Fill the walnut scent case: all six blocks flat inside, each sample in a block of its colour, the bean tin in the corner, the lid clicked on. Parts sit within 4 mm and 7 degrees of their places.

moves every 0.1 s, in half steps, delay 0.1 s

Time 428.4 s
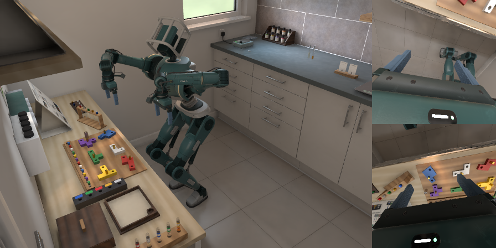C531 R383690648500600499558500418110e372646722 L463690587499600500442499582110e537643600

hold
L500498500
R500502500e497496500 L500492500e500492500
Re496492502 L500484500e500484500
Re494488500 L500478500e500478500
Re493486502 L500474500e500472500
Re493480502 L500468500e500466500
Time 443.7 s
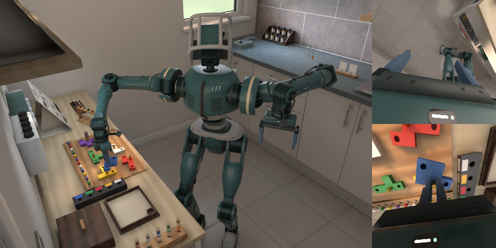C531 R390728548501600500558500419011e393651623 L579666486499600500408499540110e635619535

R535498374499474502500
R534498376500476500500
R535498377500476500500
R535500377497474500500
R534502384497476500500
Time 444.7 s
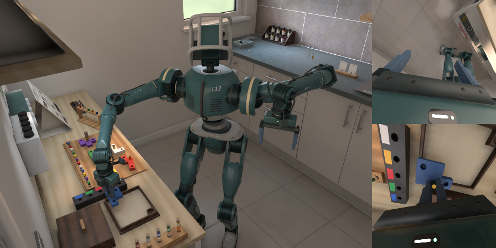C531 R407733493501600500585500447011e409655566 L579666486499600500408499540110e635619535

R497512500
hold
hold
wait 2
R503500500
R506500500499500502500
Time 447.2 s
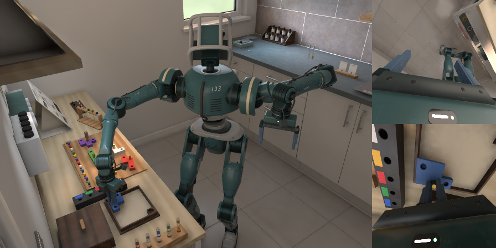C531 R407739493500600500585500447011e411659564 L579666486499600500408499540110e635619535

R498510499
R500510500
R500510500
hold
R500502500
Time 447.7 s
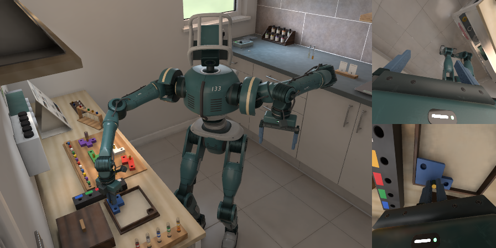C531 R407742493500600499585500447011e411661564 L579666486499600500408499540110e635619535

hold
hold
R500500500500500500510
R500500500500500500508
hold
hold
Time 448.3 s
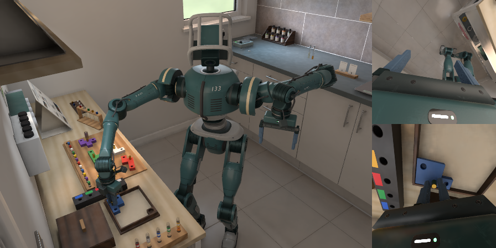C531 R407743493500600499585500447019e411661564 L579666486499600500408499540110e635619535

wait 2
R500492500
R500484500
R500468503
R501456508e488464511
R501460530e474460530
R504474556500500500506e461470554
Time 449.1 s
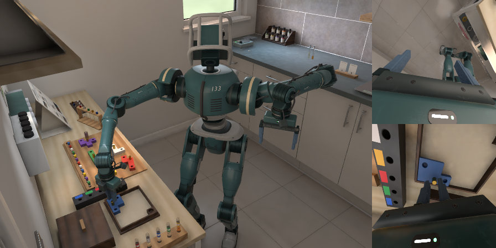C531 R407736494500600499585500447019e410657565 L579666486499600500408499540110e635619535

R506490587e449474580
R506496609
R508500621501500498500
R509498624
R509500624
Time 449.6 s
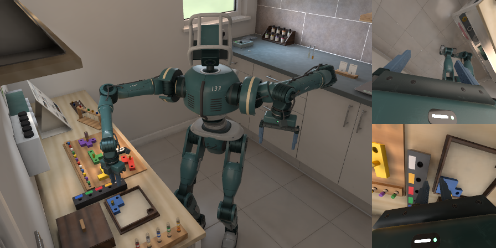C531 R408733517499600499585500447025e397650587 L579666486499600500408499540110e635619535

R510500625
R509500624
R509500624
R509500624
R508500621
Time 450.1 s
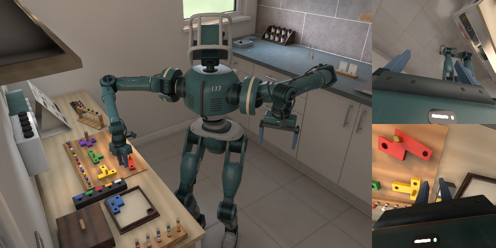C531 R411733550499600499585500447025e392651619 L579666486499600500408499540110e635619535

R507502607
R505502589
R503506558
R502510531
hold
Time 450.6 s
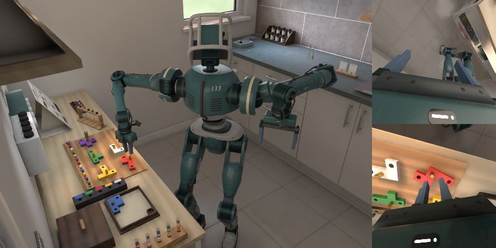C531 R412733575499600499585500447025e400657648 L579666486499600500408499540110e635619535

hold
hold
R499504502
R500510500
R500522500
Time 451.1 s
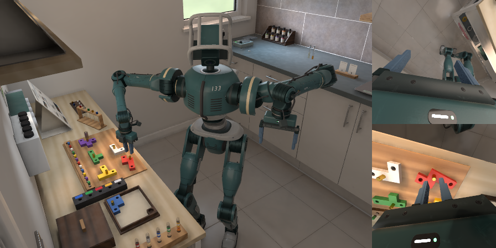C531 R412735578499600500585500447025e400657649 L579666486499600500408499540110e635619535

R498530499
R498536499
R500534500
R500524500
R500512500
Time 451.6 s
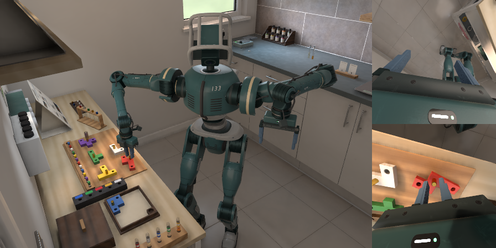C531 R412742577499600500585501447025e398657645 L579666486499600500408499540110e635619535

R500506500
R500502500
hold
R500500500500500500474
hold
